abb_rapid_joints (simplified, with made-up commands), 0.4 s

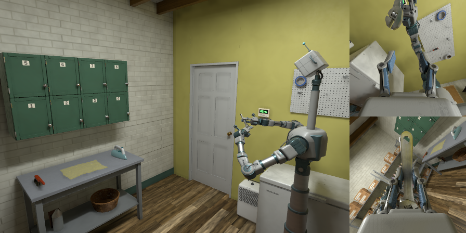R joints 85 66 -78 116 -1 -7 -36, 573 -162 594, 72 68 13, 49 -37 -79, 20. L joints 47 34 -31 115 -65 52 -156, 434 8 544, 0 -100 0, -49 0 87, 56. Torso joints 558. Base. Camera -263 1744 1000, 67 -72 -19, -73 -68 0
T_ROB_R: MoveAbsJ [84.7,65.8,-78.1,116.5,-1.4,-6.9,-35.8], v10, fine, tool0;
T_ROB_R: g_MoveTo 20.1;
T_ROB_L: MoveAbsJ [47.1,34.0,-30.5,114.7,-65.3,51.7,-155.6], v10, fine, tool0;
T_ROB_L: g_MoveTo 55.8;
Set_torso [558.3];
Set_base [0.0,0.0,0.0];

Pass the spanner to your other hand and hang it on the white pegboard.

T_ROB_R: MoveAbsJ [89.6,72.4,-80.2,116.1,-0.8,-13.9,-38.9], v300, fine, tool0;
T_ROB_R: g_MoveTo 0.5;
Set_base [0.0,-0.1,0.0];
